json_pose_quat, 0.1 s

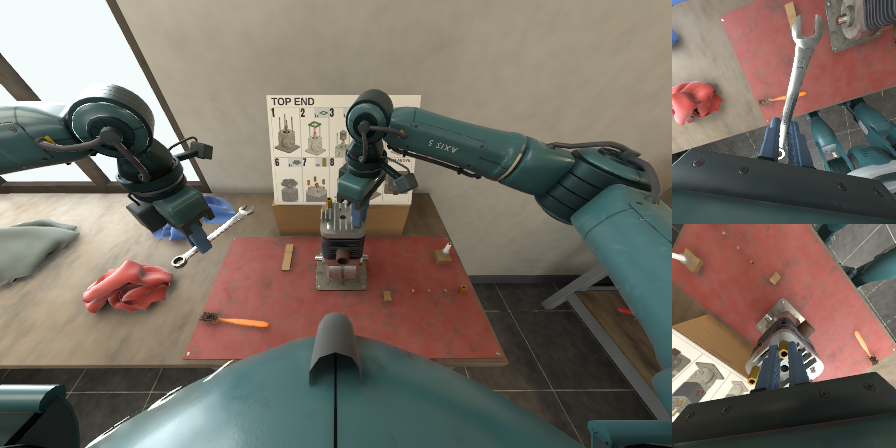R 455 -51 256, 0 0 -100, -84 54 0, 12. L 360 238 287, 1 1 -100, -53 -85 -1, 12. Base. Head 0 46. Camera 110 0 592, 70 0 -72, 0 -100 0
{"right": {"position": [0.455, -0.051, 0.256], "rotation": [0.001, -0.481, 0.877, 0.001], "gripper": 0.012}, "left": {"position": [0.360, 0.238, 0.287], "rotation": [0.006, -0.961, 0.275, -0.003], "gripper": 0.012}, "base": [0.000, 0.000, 0.000], "head": [-0.001, 0.801]}

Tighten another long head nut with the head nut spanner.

{"right": {"rotation": [0.003, -0.251, 0.968, 0.004], "gripper": 0.000}, "left": {"position": [0.360, 0.239, 0.287], "rotation": [0.006, -0.961, 0.275, -0.004], "gripper": 0.000}}
